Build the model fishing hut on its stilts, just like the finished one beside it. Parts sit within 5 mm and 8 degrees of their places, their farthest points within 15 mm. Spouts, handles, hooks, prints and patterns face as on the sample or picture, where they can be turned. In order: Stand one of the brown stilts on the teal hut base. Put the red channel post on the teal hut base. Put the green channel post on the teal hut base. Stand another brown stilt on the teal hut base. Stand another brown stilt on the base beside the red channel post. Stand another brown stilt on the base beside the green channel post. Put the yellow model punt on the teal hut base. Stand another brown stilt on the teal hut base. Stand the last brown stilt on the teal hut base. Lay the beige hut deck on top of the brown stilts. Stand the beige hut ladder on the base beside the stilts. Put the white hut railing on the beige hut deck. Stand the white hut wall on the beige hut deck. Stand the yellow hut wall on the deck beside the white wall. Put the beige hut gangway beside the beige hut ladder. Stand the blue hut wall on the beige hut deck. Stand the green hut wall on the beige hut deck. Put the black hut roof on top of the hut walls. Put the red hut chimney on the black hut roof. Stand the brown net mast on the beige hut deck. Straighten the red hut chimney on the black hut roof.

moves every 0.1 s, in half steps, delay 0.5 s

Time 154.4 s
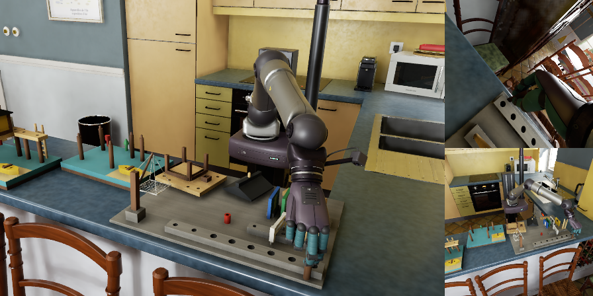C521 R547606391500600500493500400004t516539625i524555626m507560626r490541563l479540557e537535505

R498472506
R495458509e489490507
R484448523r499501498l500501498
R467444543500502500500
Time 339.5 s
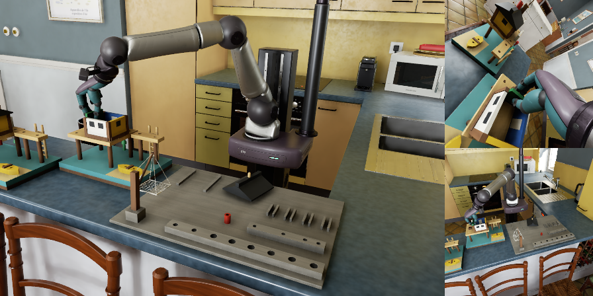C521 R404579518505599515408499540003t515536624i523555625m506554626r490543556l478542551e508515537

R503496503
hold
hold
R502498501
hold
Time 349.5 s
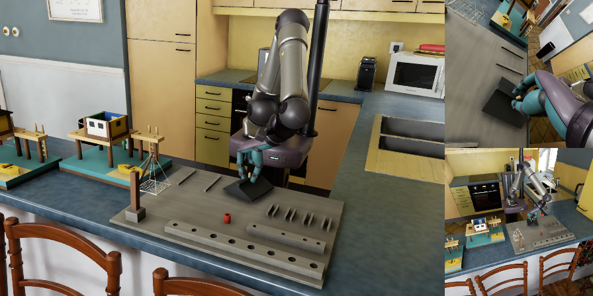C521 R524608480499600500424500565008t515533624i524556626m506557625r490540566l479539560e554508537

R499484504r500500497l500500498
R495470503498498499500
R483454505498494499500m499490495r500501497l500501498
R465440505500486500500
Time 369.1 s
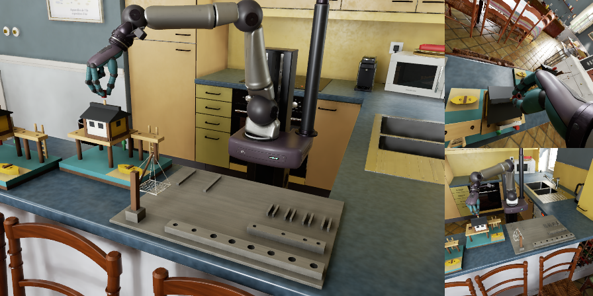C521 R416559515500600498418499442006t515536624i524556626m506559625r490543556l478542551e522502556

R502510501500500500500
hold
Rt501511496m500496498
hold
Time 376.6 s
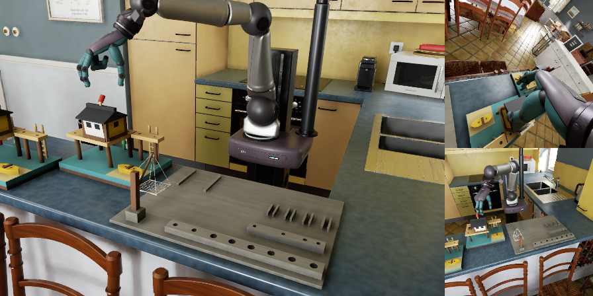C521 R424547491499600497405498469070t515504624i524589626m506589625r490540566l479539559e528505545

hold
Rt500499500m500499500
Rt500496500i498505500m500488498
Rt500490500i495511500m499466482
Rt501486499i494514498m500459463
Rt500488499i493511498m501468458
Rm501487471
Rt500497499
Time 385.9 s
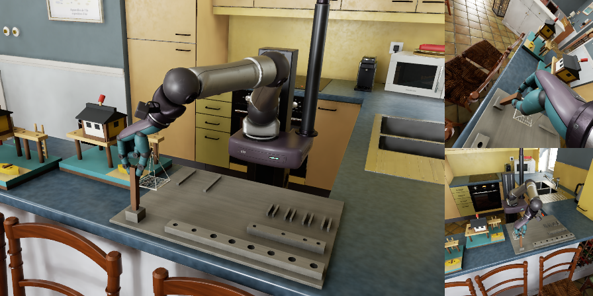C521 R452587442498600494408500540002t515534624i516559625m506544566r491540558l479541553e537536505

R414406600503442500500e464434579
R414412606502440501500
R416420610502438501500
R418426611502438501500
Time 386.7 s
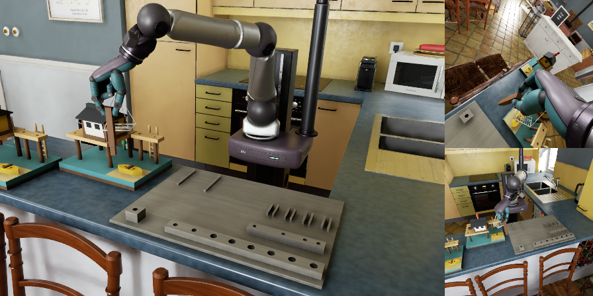C521 R433556462501600496400501498003t515534624i516559625m506545563r490543556l478542551e528517524

R434458622502438504500
R439468623500438503500
R443480621502438501500
R448494618502442501500
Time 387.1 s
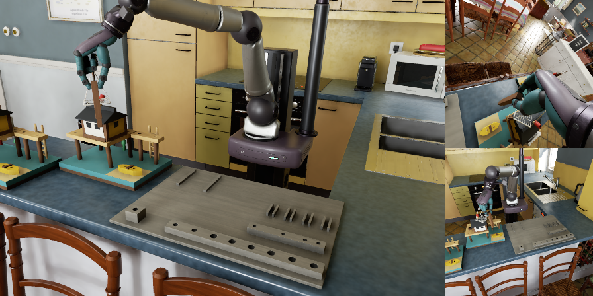C521 R420544481502600497407501463003t515534624i516559625m506545563r490543556l478542551e519510538

R454514610500446503500
R463540599500454503500
R475560575499464502500
R486572545
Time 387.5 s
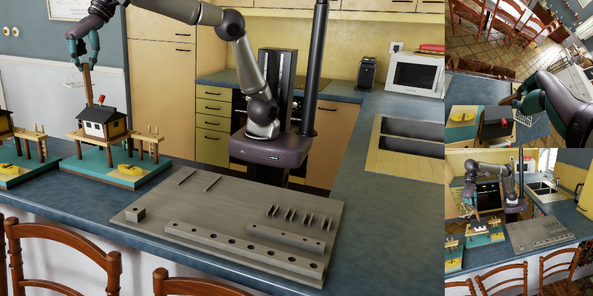C521 R407536503501600499429500429003t515534624i516559625m506545563r490543556l478542551e502511552

R496568520500490500500
R502558507
R503540503
R503524503
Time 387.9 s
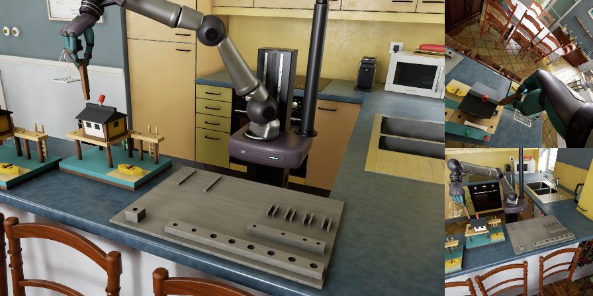C521 R399538520500600500451500413003t515534624i516559625m506545563r490543556l478542551e492515559

R503512503
hold
hold
hold
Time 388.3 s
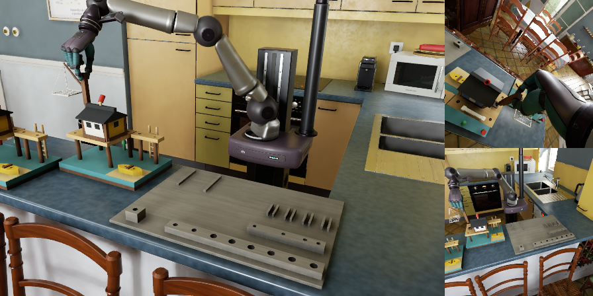C521 R397551525500600500460500408003t515534624i516559625m506545563r490543556l478542551e491515561

hold
hold
hold
hold
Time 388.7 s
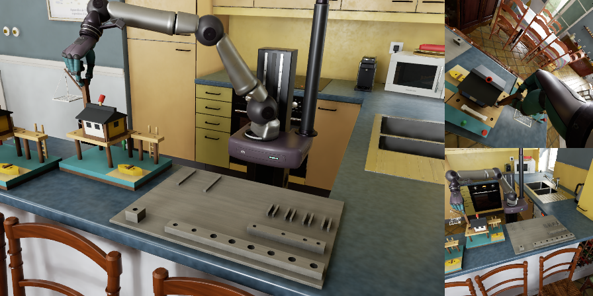C521 R397554525500600500460500408003t515534624i516559625m506545563r490543556l478542551e492515561

R506498499
R507498501
hold
hold
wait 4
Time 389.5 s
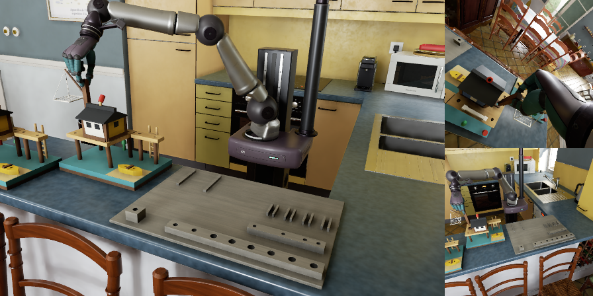C521 R398554525500600500460500408003t515534624i516559625m506545563r490543556l478542551e492515561

R500510500497508503500
R498520499496514505500
R498526499496512505500e522488489
R501524498e513494490
R501522498
R502516501
R503514503
R503512503
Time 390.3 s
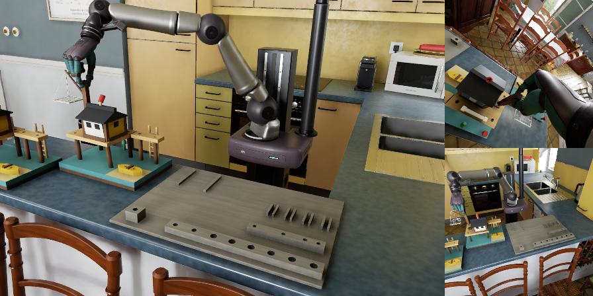C521 R397556525499600498456498410003t515534624i516559625m506545563r490543556l478542551e495513561

R504512501
R503512500
R503510500
R502508501
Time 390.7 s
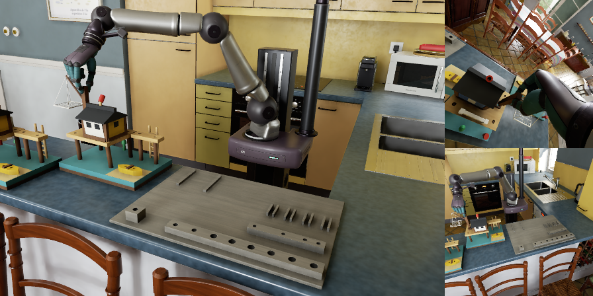C521 R397560525498600498454497411003t515534624i516559625m506545563r490543556l478542551e495513560

hold
hold
Rt503516495
hold
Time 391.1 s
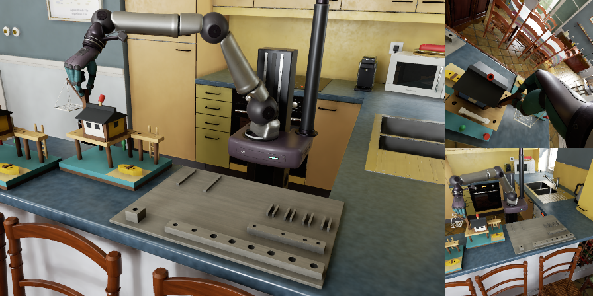C521 R397562524498600498454497411003t515534624i516559625m506545563r490543556l478542551e495513560

hold
R503504503
R503508503
R503510503
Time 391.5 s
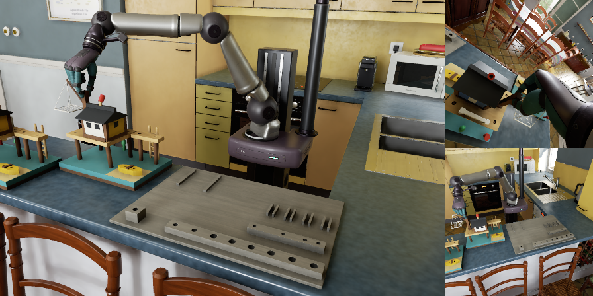C521 R397562524498600498454497411003t515534624i516559625m506545563r490543556l478542551e495513560

R502512501
R502512501
R502512501
R502512501
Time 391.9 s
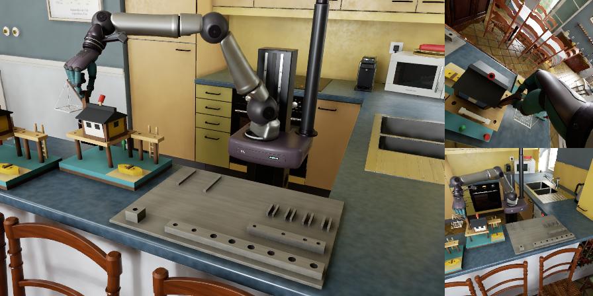C521 R397563525498600498454497411003t516534624i516559625m506545563r490543556l478542551e495513560

R502512501
R503514503
R503514503
hold
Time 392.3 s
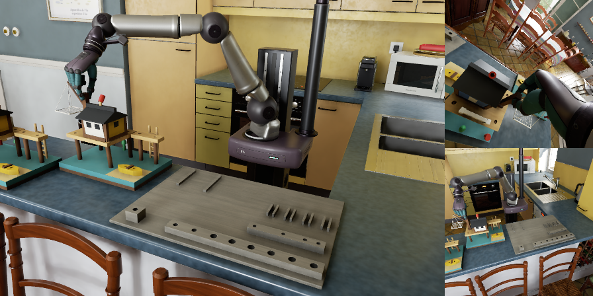C521 R397565525498600498454497411003t516534624i516559625m506545563r490543556l478542551e495513560

hold
hold
R502502501
R502500501
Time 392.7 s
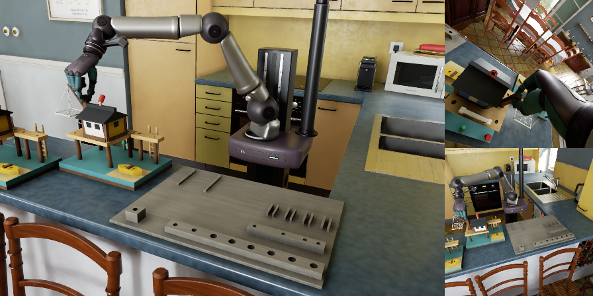C521 R397566525498600498454497411003t516534624i516559625m506545563r490543556l478542551e495513560

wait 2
R499500502
R497500500
hold
R500498500t501512497i502488496
Rt500504499i500496499
R502498501t500499500i500501500
Rt500497500i500503500
Rt500496500i499504500
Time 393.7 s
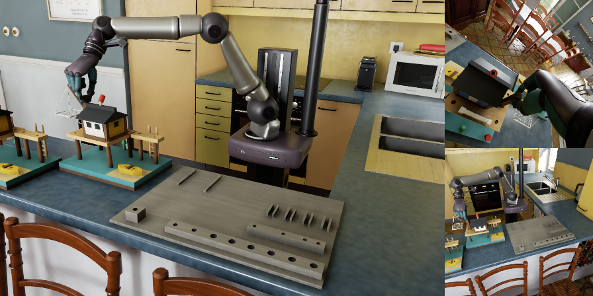C521 R397566524498600498454497411003t516534624i516559625m506545563r490543556l478542551e495513560

hold
Ri500503500m500500502r500499501l500499501
Rt500498500i500502500r500499502l500500503
Rm500499507r500498506l500498505
Rm500499504r500499504l500499503
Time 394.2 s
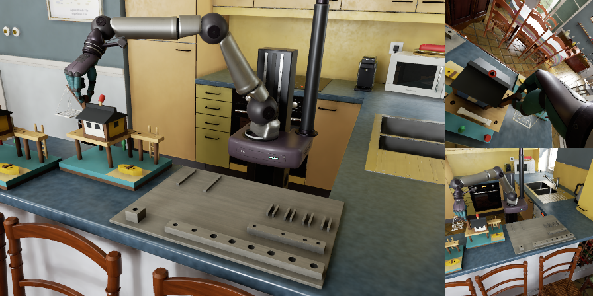C521 R396566524498600498454497411007t516531624i516562625m506545563r490543556l478542551e495513560

Rm500499507r500499507l501498505
R503496503m500500505r500499505
R503494503m500500505l501499503
R503484503l500500502
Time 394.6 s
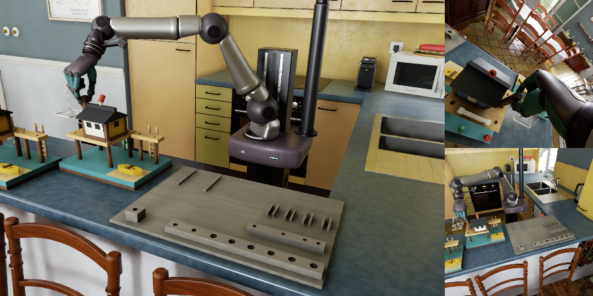C521 R396566524498600498454497411011t515529624i515565625m506545565r490542557l478541553e495513560

R503474503
R504462501
R507452501499500502500t500494500i500506500
R517444498495500503500t500482500i500518500
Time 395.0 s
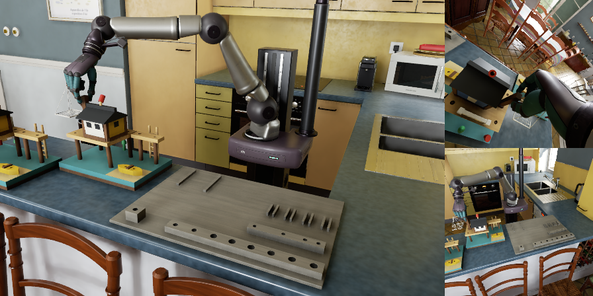C521 R396566524498600498454497411011t515528624i515566625m507543571r490540564l479539558e495513560

R528440494489500507500t500482500
R538444492484500507500
R542452490484498507500t500495500
R539464490484498507500
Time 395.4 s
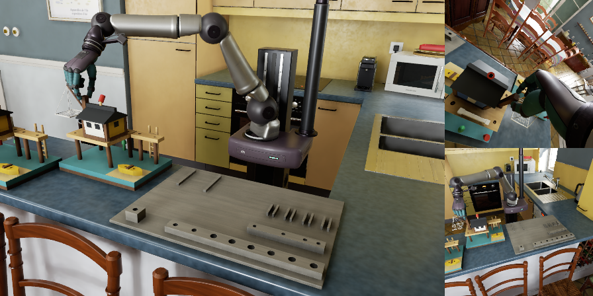C521 R397562524498600498454497411012t515528624i515566625m507543574r490540566l478539560e495513560

R533478494487498507500i500501500
R524490496
R513498500496500502500
hold
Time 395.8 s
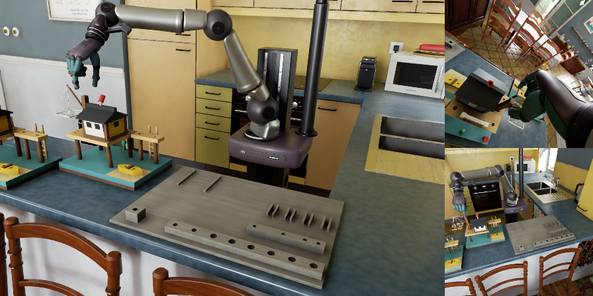C521 R400554523495600493454491411037t515511624i515583626m507543574r490540566l478539560e499510562

hold
hold
hold
hold
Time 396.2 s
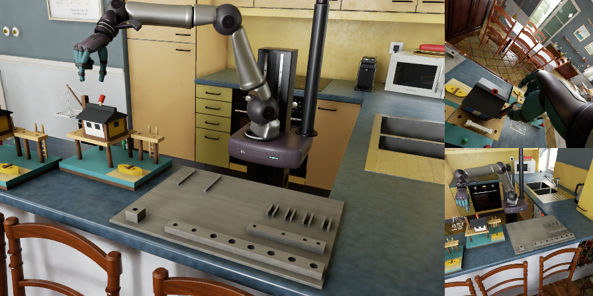C521 R405549521491598485456482412039t515509624i515584625m507543574r490540566l478539560e507506564

Rt500499500i500501500m500500501
Rt500495501i502507501m499501512
Rt500487501i505511501m498510532
Rt500482499i506517499m499539547
Rt500484498i506512499m501559538
Ri504510498m502546519
Rm501527502
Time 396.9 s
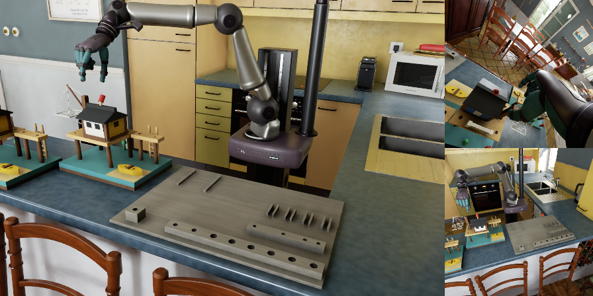C521 R406549521491598484456482412040t515509624i515585626m507543575r490540566l478539560e507506564

Rm500511499
hold
hold
R506500499496500502500t500517501i500488501m500488500
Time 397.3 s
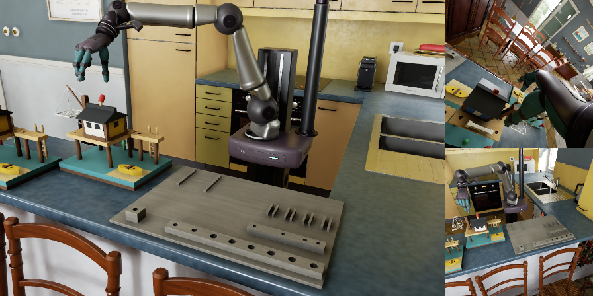C521 R406549521491598484456482412090t515490624i522603625m505588626r490540566l478539560e507506564

R510502500493500502500m500488500
R516506500489500504500t500515501i500487500m500488500
R520510498487500507500t500512500i500489500m500488500
R524512496482498509500t500514500i500488500m500488500
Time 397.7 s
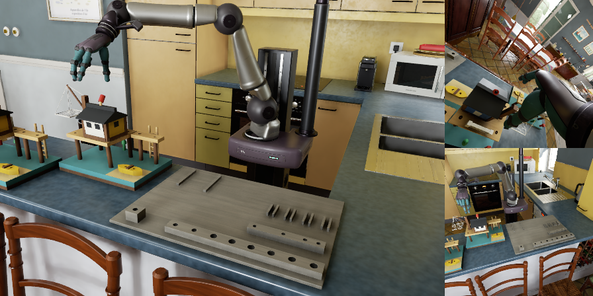C521 R406549521491598484456482412096t515488623i523606624m506606625r490540566l478539560e507506564

R527514496478498511500t500513500i500488500m500488500
R528516497478498511500t500511500i500489500m500488500
R529516496477500509500t500509500i500488500m500488500
R529516496478500511500t500501500i501495500m500495500
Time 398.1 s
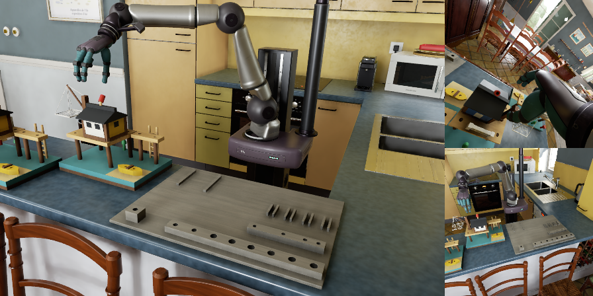C521 R407550521490597480456478413072t515505624i523591625m506593625r490540566l478539560e508505565

R528514494478498511500t500503499i500497499m500498499l501500499
R524512496480498509500t500502500i500496500m500495500l501500500
R520510498484498507500m500495500
R514508499488500506500t500503500
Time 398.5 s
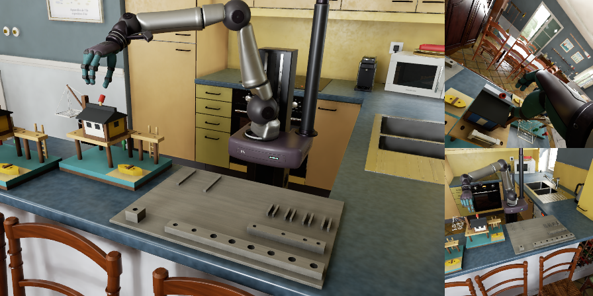C521 R411553519484594469459465416042t515520625i523577626m506577625r490540566l478539560e513503568

R510506498t500506499i500497499m500498499l500500499
R506502499496500502500t499500500i500499500m501500500l499500500
Rt500504499i500497499m500497499l500500499
Rt500498501i500501501m500500501l500500501
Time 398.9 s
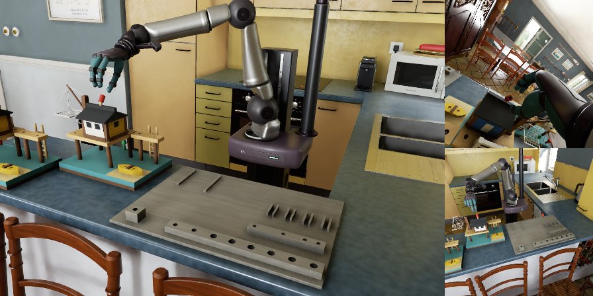C521 R415555518479588457462453421032t515523624i523570625m506570625r490540566l479539559e518501571

Ri500501500
hold
hold
hold
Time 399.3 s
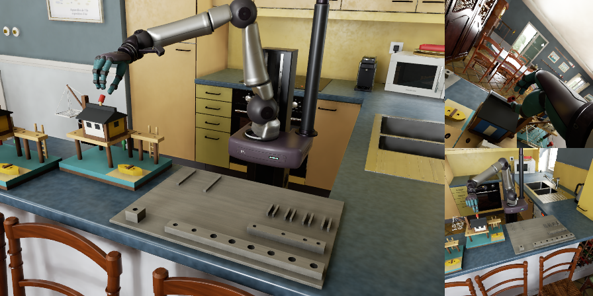C521 R416556517477586454463448423025t515527624i523567625m506568625r490540566l478539559e519501572

hold
hold
hold
R500500500
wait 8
R503502500499500502500
R503508497499500504500
R501516493498500506500
R499522489499502507500
R497524487
R496522489t500507499i500496500m500494499
